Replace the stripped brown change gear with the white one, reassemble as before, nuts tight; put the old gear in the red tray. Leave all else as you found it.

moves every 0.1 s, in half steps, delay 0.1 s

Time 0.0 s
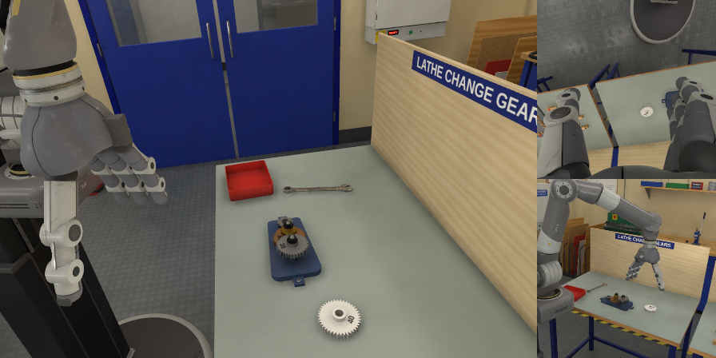C531 R444569341500600500512500599152t500408676i530590678m500590678r470590678e374466402

hold
Ri500503499r500503499
Ri500513494r500513494
Ri500520490r500520490
Ri500528482r500528482
Ri500522485r500522485
Ri500515489r500515489
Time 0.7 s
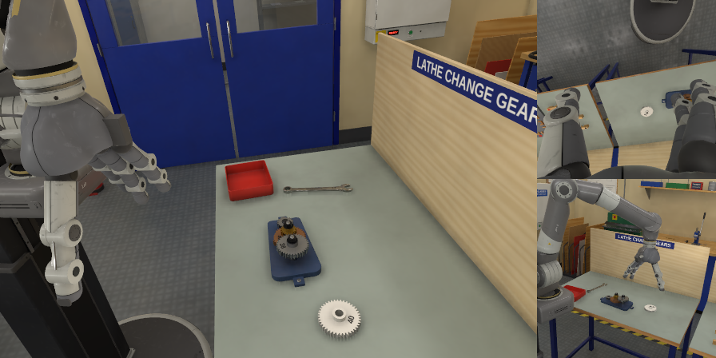C531 R444569341500600500512500599152t500407676i530617663m500590678r470617663e374466402

Ri500508494r500508494
hold
Rt500501500m500499500
Rt500509500m500491500
R500502500t500512500m500488500
R500504500t500511500m500489500
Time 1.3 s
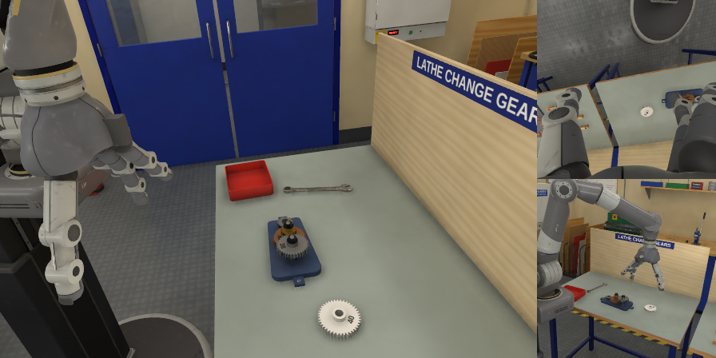C531 R444569341500600500512500599144t500414677i530624658m500582679r470624658e374466402

Rt500509499m500490499
Rt500508499m500489499
Rt500507500m500489500
Rt500507500m500488500
Rt500507500m500488500
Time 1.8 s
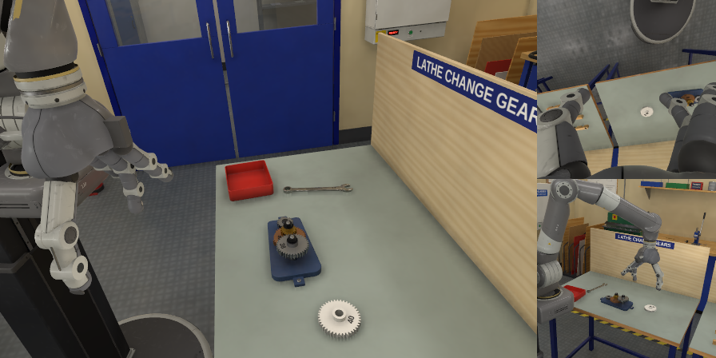C531 R444569341500600500512500599116t500426676i530624658m500566678r470624658e374466401

Rt500507500m500488500
Rt500508500m500488500 B502500500
Rt500508499m500488499 B511500500
Rt500509500m500488495 B526500500
Rt500510500m500488489 B541500500
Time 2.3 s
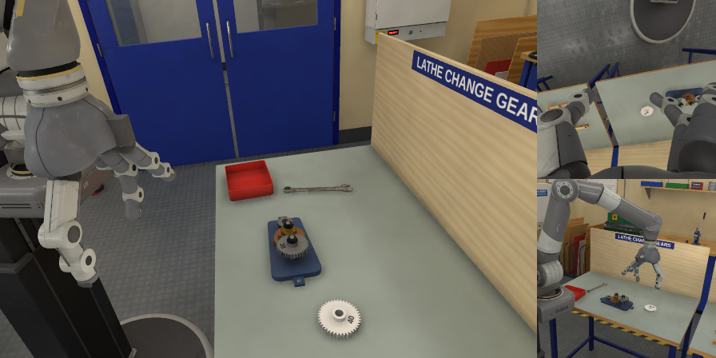C531 R448569340501600500512500599087t500437676i530624658m500547677r470624658e379466401

Rt500510500m500486483 B550500500
Rt500510500m500489487 B553500500
Rt500509500m500489493 B549500500
Rt500511493m500492498 B541500500
Rt500512489 B528500500
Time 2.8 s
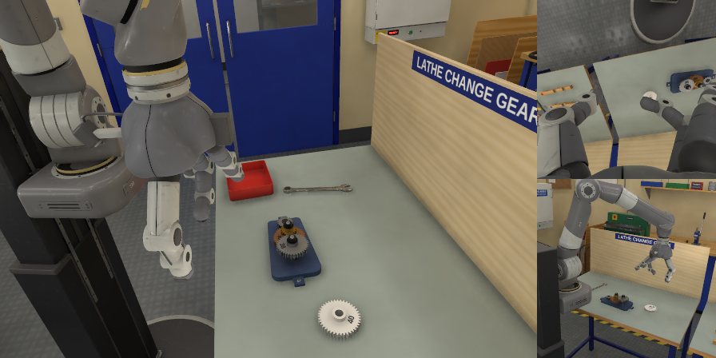C531 R476569336500600500512500599056t500450675i530624658m500529661r470624658e406466397

Rt500512485 B512500500
Rt500513487
Rt500510491
Rt500508496
Rt500505499
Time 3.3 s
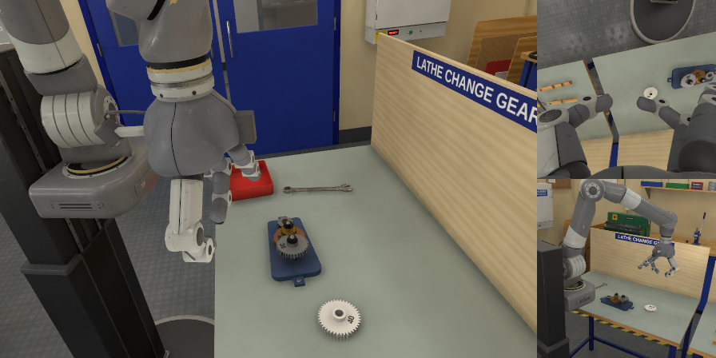C531 R478569336500600500512500599035t500468657i530624658m500526660r470624658e409466397

Rt500494504m500497499
Rt500503501m500499500
hold
Rt500505498
hold
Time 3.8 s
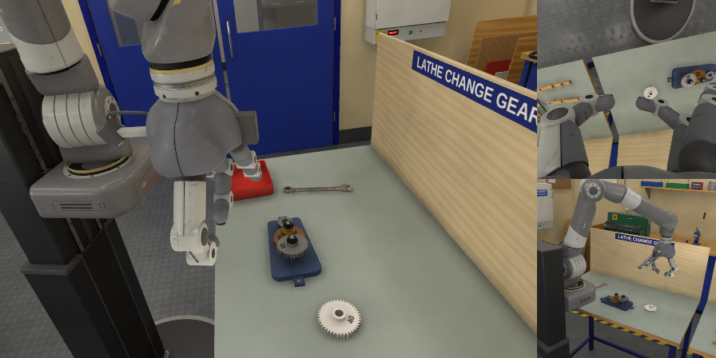C531 R479569336500600500512500599031t500471659i530624658m500525660r470624658e409466397

R501500504500502500500
R509508525500514500500
R518516551500530500500
R523520568500538500500
R525520574500542500500
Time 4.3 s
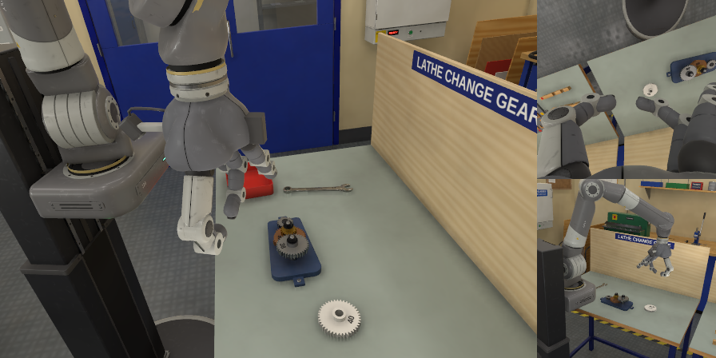C531 R482572346500600500532500595030t500472658i530624658m500525660r470624658e410465401

R527524582500548500500
R532528593500554500500
R533528599500556500500
R533528599501558498500
R533528597501558498500
